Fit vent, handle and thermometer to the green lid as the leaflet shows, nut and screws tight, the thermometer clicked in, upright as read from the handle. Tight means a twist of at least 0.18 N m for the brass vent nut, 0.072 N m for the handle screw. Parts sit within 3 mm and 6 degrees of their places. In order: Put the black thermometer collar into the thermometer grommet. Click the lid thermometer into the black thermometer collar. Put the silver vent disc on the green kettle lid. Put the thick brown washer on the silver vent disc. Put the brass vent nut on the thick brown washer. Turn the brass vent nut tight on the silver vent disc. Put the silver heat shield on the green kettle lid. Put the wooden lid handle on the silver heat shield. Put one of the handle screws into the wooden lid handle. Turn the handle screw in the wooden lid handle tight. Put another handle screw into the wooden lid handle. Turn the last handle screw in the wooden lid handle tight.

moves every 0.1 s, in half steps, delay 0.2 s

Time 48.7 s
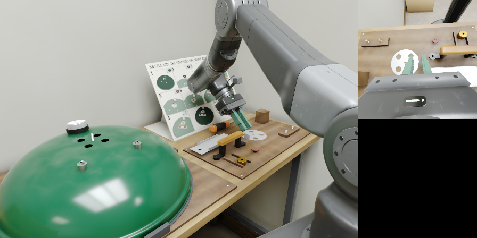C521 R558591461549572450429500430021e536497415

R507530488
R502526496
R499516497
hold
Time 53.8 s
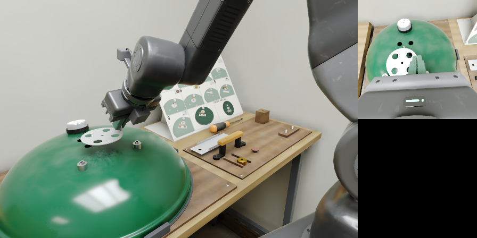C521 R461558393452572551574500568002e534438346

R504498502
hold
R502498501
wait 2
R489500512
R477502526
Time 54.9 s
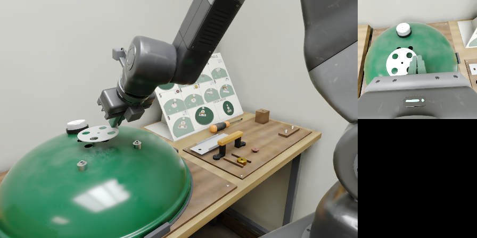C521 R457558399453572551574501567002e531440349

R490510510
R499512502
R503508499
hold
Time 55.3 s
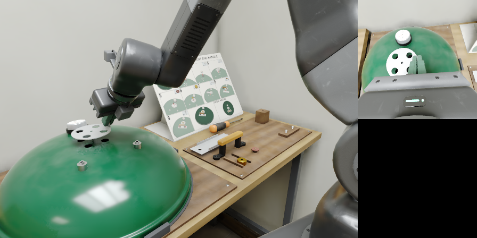C521 R451560404453572551574501567002e526443353

hold
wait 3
R504498497
hold
hold
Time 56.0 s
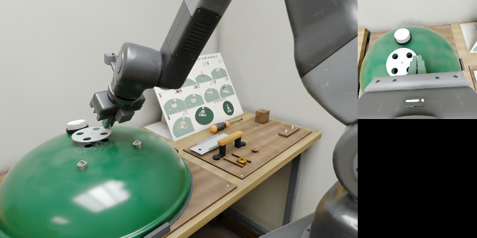C521 R451561404453572551574501567002e525443354

hold
R501506498
R501514498
R501518498
R503516499500500500515
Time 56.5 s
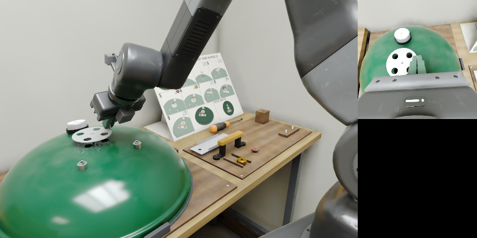C521 R452562404453572551574501567002e525443354

hold
hold
R501498498
hold
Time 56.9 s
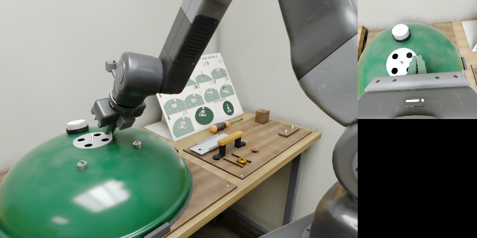C521 R452565404453572551574500567014e523445356

hold
hold
R503480499
R505462503
R525460516502506501500
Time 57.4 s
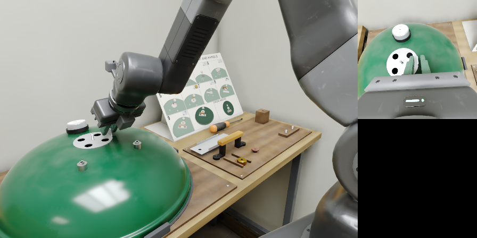C521 R452565404453572551574500567017e523445356

R551468532502514501500
R582484549502524501500
R607498563502532501500
R620506563502534501500
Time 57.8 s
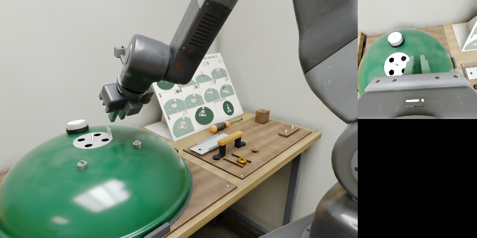C521 R459557409457572555579500562017e529441352

R626506557503534499500
R629510552501534498500
R629516548500536500503
R630522541500536500500
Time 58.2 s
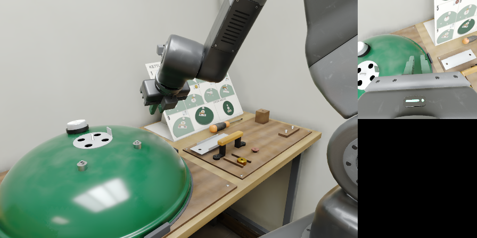C521 R485559422472571565592500540017e538439355

R629528539501536498508
R629536534500538500500
R628544529498536499513
R627548526496536498500
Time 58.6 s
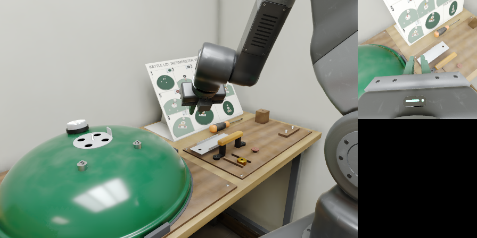C521 R514564432490571570599501514024e546440361

R625554521496536498506
R623556512496536500500
R616558504496534500500
R591564500498526499500
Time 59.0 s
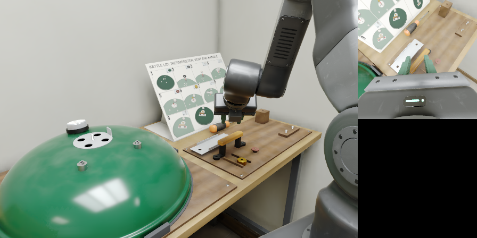C521 R541575437508573568599500487036e554445373

R559568496498516499500
R530558496498510499500
R511542497500504500503
R501522498
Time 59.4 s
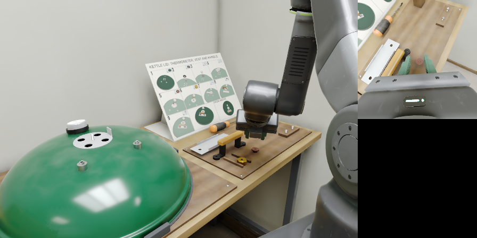C521 R559589437519574564596500471036e562454388

R499506497
hold
hold
hold
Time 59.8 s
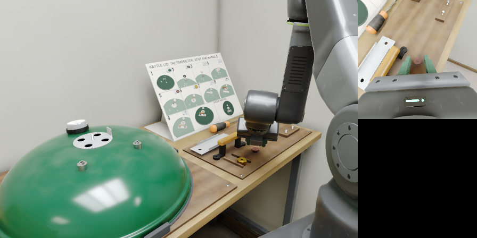C521 R559593437520574564595500470038e563459394

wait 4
R498498499
hold
hold
hold
R503508504
R504516509
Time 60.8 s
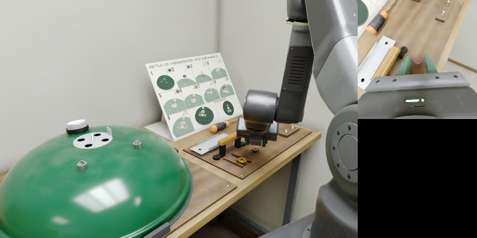C521 R559593437520574564595500470039e562459394

R503518506
R500516500
R499508497
R499502497
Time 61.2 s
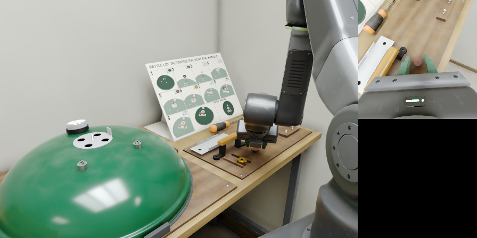C521 R560596439520574564595500470039e563462397

hold
R501498498498500499462
hold
hold
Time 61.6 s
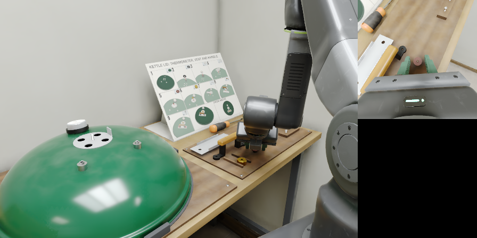C521 R559597439520574564595500470039e563463398

hold
hold
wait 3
R499482497
R496462498
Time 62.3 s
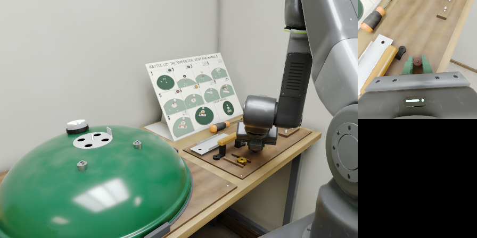C521 R560597439520575563595500470023e563463398

R486442497501498498500
R466430495501494498500
R430438487500486496500
R399454477499480493500
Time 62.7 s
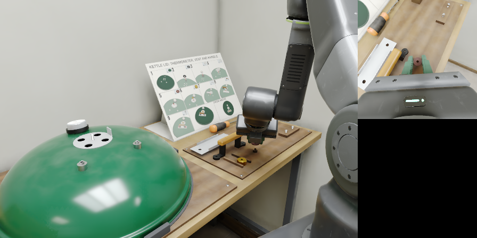C521 R558590438520574564596499471023e561457391

R387464470498476492500
R388466464498476492500
R388466459498476495500
R388466459499476497500
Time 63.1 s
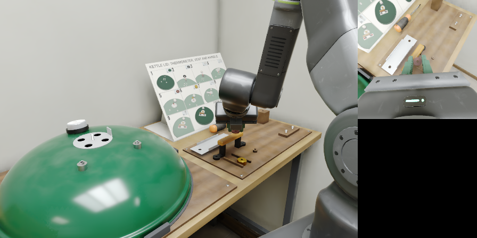C521 R538579434515574565599494484023e548448377

R388468459501476498500
R387468461500476500500
R386466463499478502500
R388466464501478503500
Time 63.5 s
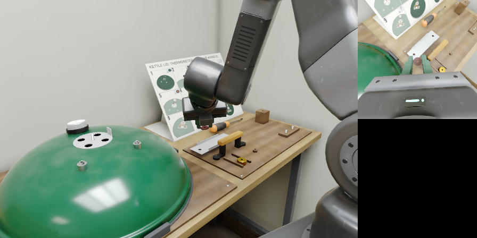C521 R513572426505574567600491502023e535444364

R388468459502478505500
R390468456501480507500
R393468451499480506500
R396468444499480506500
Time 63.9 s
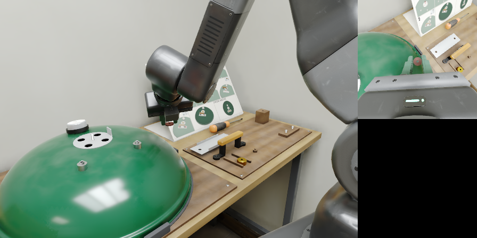C521 R488565417493574567598493519023e527442352

R411474442496482507500
R428482447496484507500
R456500464498488504500
R480516482499494502500
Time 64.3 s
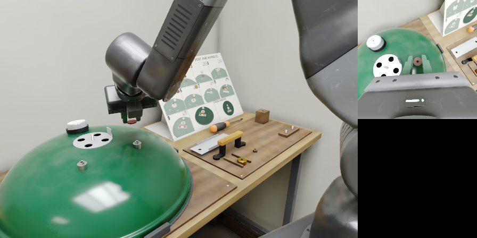C521 R465558405480574564594497533023e523441343

R494514494
hold
hold
hold
